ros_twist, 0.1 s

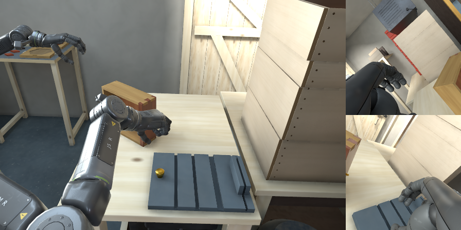R 497 -309 170, 31 5 -95, 95 -9 30, 42, tips 15 18 124, 24 75 125, 6 76 125, -10 41 66, -21 39 60. L 488 204 293, 52 -42 -74, -54 51 -67, 56, tips 15 -11 124, 21 -82 125, 4 -82 125, -13 -83 122, -28 -85 109. Base. Camera 96 -798 642, 59 61 -53, 73 -68 4

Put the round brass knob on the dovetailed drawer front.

right_twist: {linear: {x: -0.016, y: -0.068, z: -0.097}, angular: {x: -0.02, y: 0.56, z: -0.42}}
right_gripper: {position: 0.042}
right_thumb: {thumb_x: 0.000, thumb_y: 0.000, thumb_z: 0.000}
right_index: {index_x: 0.000, index_y: 0.000, index_z: 0.000}
right_middle: {middle_x: 0.000, middle_y: 0.000, middle_z: 0.000}
right_ring: {ring_x: 0.000, ring_y: 0.000, ring_z: 0.000}
right_little: {little_x: 0.000, little_y: 0.000, little_z: 0.000}
left_twist: {linear: {x: 0.000, y: 0.000, z: 0.000}, angular: {x: 0.00, y: 0.00, z: 0.00}}
left_gripper: {position: 0.056}
left_thumb: {thumb_x: 0.000, thumb_y: 0.000, thumb_z: 0.000}
left_index: {index_x: 0.000, index_y: 0.000, index_z: 0.000}
left_middle: {middle_x: 0.000, middle_y: 0.000, middle_z: 0.000}
left_ring: {ring_x: 0.000, ring_y: 0.000, ring_z: 0.000}
left_little: {little_x: 0.000, little_y: 0.000, little_z: 0.000}
cmd_vel: {linear: {x: 0.000, y: 0.000}, angular: {z: 0.00}}
